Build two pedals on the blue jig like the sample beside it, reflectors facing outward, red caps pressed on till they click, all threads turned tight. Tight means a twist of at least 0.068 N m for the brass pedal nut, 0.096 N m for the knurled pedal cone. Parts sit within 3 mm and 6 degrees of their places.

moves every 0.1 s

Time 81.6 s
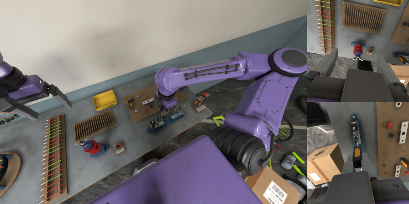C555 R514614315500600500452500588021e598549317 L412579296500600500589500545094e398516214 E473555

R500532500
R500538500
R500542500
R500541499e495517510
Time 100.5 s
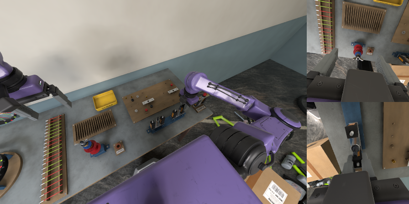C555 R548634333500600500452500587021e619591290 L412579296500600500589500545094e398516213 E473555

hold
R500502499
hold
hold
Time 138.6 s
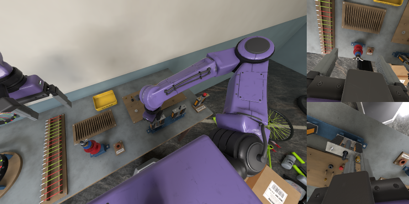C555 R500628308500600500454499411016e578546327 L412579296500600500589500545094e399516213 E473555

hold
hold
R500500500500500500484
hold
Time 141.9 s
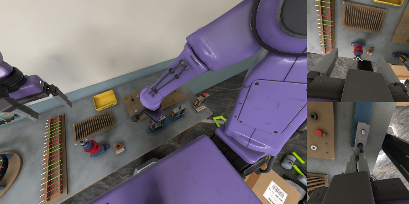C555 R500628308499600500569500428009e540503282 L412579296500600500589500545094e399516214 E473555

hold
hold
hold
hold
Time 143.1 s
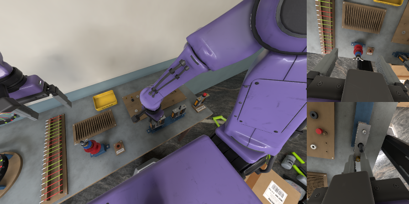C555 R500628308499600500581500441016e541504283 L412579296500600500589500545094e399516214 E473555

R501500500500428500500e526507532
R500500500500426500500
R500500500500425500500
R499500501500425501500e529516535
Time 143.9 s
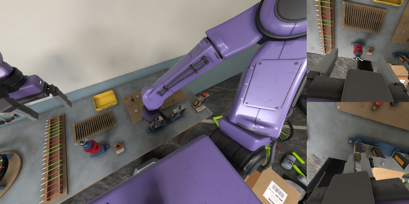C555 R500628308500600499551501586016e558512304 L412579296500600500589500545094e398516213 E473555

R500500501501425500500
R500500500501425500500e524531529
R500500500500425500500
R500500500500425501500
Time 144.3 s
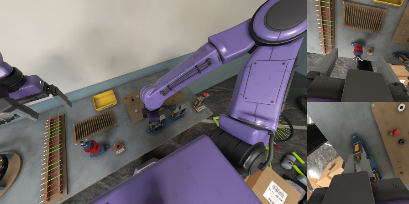C555 R500628308500600500471500596016e567522314 L412579296500600500589500545094e399516213 E473555

R500500501500424501500e519531522
R500500500500424501500
R500500500500424500500e514530518
R500500500500424500500
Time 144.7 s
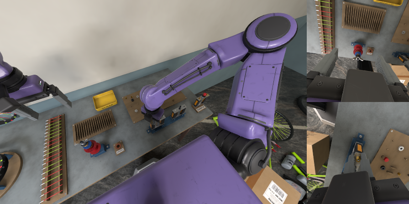C555 R500628308500600499415500552016e572531321 L412579296500600500589500545094e398516213 E473555

R500500500500428501500
R500500500500448501500
R500500500500470501500
hold
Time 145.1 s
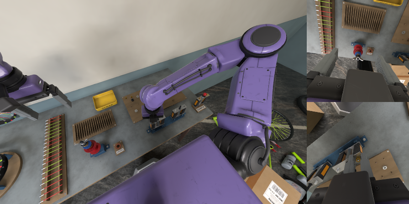C555 R500628308500600499401500489016e575537324 L412579296500600500589500545094e399516213 E473555

hold
hold
hold
R500500500500500500484
hold
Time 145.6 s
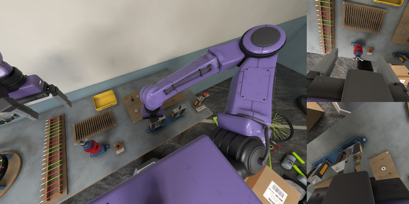C555 R500628308499600499401499487012e575538324 L412579296500600500589500545094e399516213 E473555

hold
hold
R500500500500504500500
R500500500500524500500e497494498
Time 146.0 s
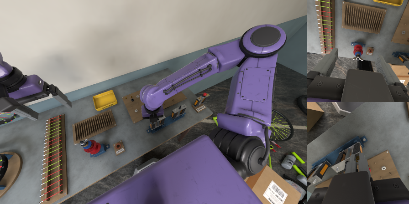C555 R500628308499600499401499489009e575538324 L412579296500600500589500545094e399516213 E473555

R500500500500547499500
R500500500500565499500e490478490
R500500500500573499500
R500500500500576499500e486473484
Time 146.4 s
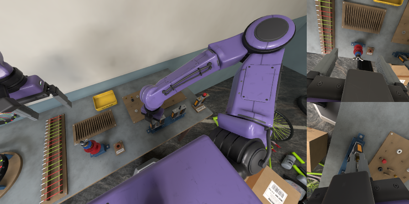C555 R500628308500600500416500554009e573532321 L412580296500600500589500545094e399516214 E473555

R500500500500577499500
R500500500500578499500e482471480
R500500500500578499500
R500500500500578500500
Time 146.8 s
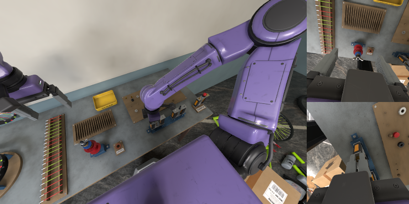C555 R500628308500600500486500599009e567523315 L412579296500600500589500545094e399516213 E473555

R500500500500578500500e476470472
R501500500500578500500
R501500500500576499500
R500500500500567499500e476479471
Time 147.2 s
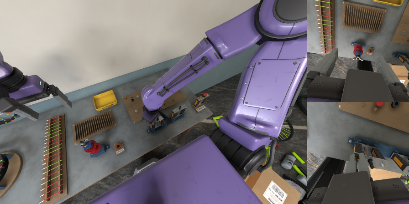C555 R500628308500600500557500582009e559513305 L412580296500600500589500545094e399516214 E473555

R500500501500556500500
R500500501500543500500
R500500501500533500500
R500500501500526500500
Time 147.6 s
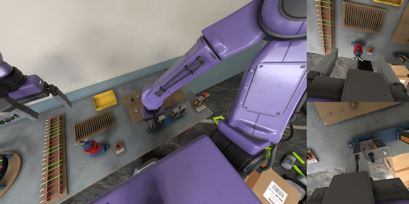C555 R500628308500600500593500537009e553508298 L412579296500600500589500545094e399516213 E473555

R500500500500523500500
R500500500500522500500
R500500500500522500500
R500500500500522500500
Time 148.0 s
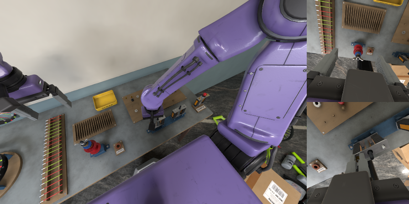C555 R500628308500600500599500513009e550507294 L412579296500600500589500545094e399516213 E473555

R500500500500523500500
R500500500500529500500e491496490
R500500500500536500500
R500500500500544500500
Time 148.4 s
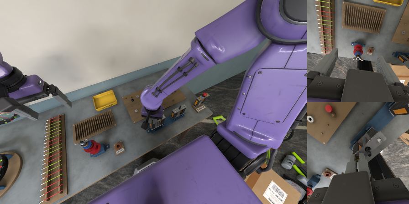C555 R500628308500600500598500480009e547505291 L412579296500600500589500545094e399516213 E473555

R500500500500550500500
R500500500500553499500
R500500500500552499500
R500500500500538500500
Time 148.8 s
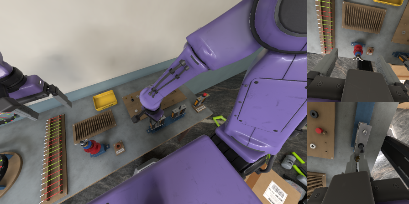C555 R500628308500600500572500431010e541504284 L412579296500600500589500545094e399516214 E473555

hold
R501500500500509500500
hold
hold
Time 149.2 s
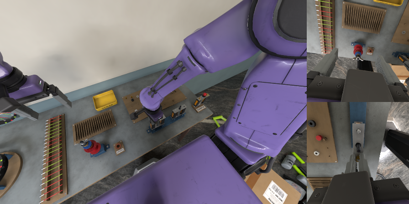C555 R500628308500600500563500423010e539503281 L412579296500600500589500545094e399516213 E473555

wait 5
R501500500
hold
hold
R501500500500500500510
hold
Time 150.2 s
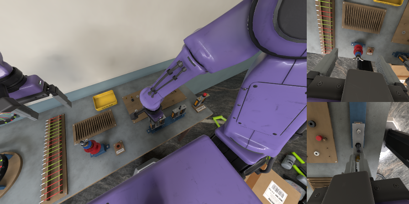C555 R501628308500600500563500422021e539503281 L412579296500600500589500545094e399516214 E473555

hold
hold
R500493500
R500482500e523496500
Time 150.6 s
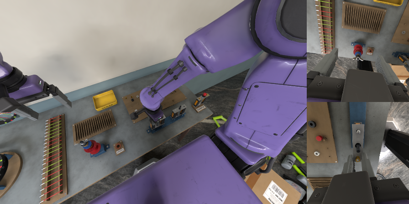C555 R501627308500600500563500422020e539503281 L412579296500600500589500545094e399516213 E473555

R499474506500492500500e537497511
R497475516500478500500e540502523
R495484528500461500500e532509536
R493498539500447500500e522518549
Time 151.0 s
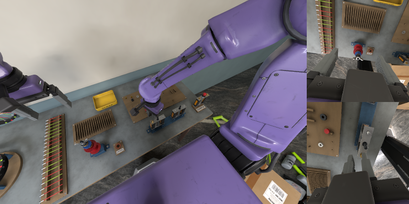C555 R499620313500600500581500442020e550503287 L412579296500600500589500545094e398516214 E473555

R491510544500437500500e516526557
R491517547500433501500e514532560
R491519548500431501500e514538558
R491520548501431501500e514541554
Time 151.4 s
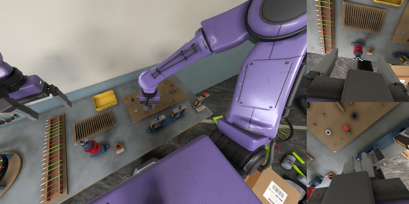C555 R497625328500600499599501511020e556513305 L412580296500600500589500545094e399516213 E473555

R491520548501431501500e513545549
R491520548501431501500e512547544
R491520548501431500500e510548540
R491520548501431501500
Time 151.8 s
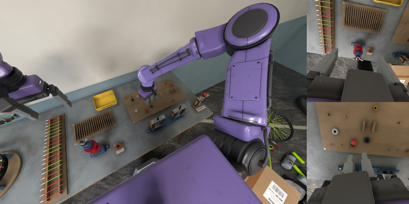C555 R494630341500600499571501570020e560527320 L412579296500600500589500545094e399516213 E473555

R491520548501430501500
R491519548501430501500
R491519547501430501500e497547523
R491519547501431501500e495546520
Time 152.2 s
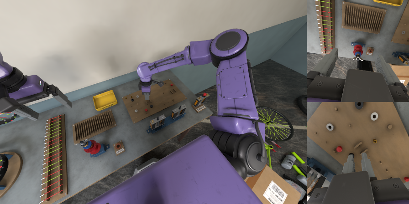C555 R491637358500600499492501600020e560542329 L412579296500600500589500545094e399516213 E473555

R491521543500433501500e492545517
R493524536500437501500
R494524525500450501500
R496521514501469501500
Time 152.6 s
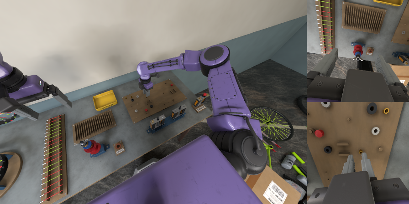C555 R489645369500600499434501575020e557555334 L412580296500600500589500545094e399516213 E473555

R497514506
R498508501
hold
hold
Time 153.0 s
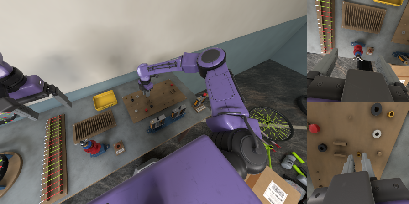C555 R489647371500600500428500570020e556558335 L412579296500600500589500545094e399516214 E473555

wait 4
R499499500
R498499500
hold
hold
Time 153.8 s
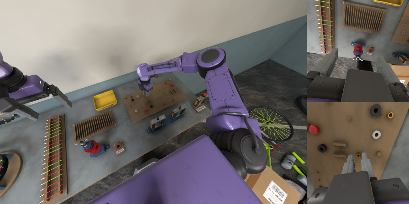C555 R488647370500600500428500570020e556558335 L412579296500600500589500545094e399516213 E473555

hold
hold
R500507500
R501514501
R501518501
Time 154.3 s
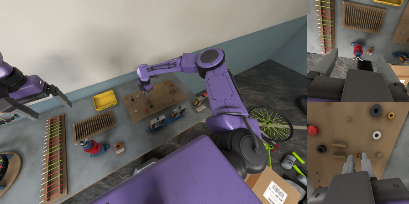C555 R488648370500600500428500570020e556559335 L412579296500600500589500545094e399516214 E473555

R500517501
R500512500
hold
hold
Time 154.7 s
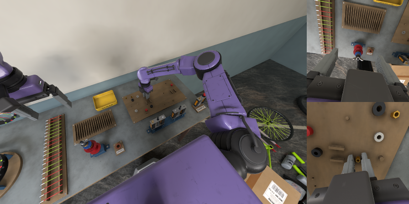C555 R488653371500600500428500570020e554561335 L412579296500600500589500545094e399516213 E473555

hold
hold
R500500500500499500480
hold
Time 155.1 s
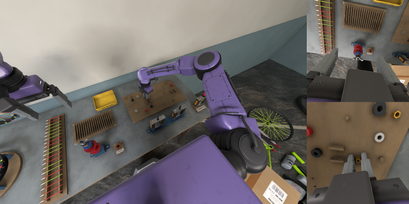C555 R488654371500600500428500569009e554561335 L412579296500600500589500545094e399516213 E473555

hold
R500500500500500500500
R501493499500499500500
R502482496500498500500e509491498
R506471487500485500500e519487497
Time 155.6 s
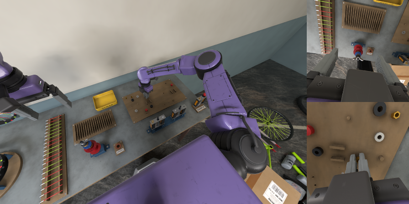C555 R489653370500600500427500569009e555560335 L412580296500600500589500545094e399516213 E473555

R512465474500465500500e531486495
R518464463500447500500e540487493
R522467455500437500500e544491491
R524471451500432500500e546494489
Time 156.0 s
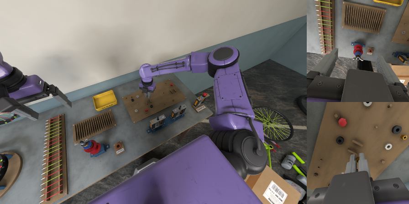C555 R493641361499600500404499529009e567556333 L412579296500600500589500545094e399516214 E473555

R524473449500430500500e544498488
R524474448500429500500e542501487
R524474448500429500500e539503486
R525474447500429499500e537504485
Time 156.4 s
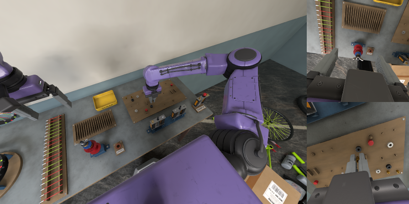C555 R501633344499600501411499454009e581555329 L412580296500600500589500545094e399516213 E473555

R525474447500430499500e536504484
R525474447499430499500e533506484
R525475448499430499500
R524479451499433499500
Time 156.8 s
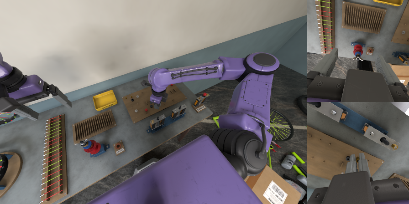C555 R507625330499600500459500409009e592557324 L412579296500600500589500545094e399516213 E473555

R522487455500439500500
R517497465500453500500
R510505478499471500500
R505508490
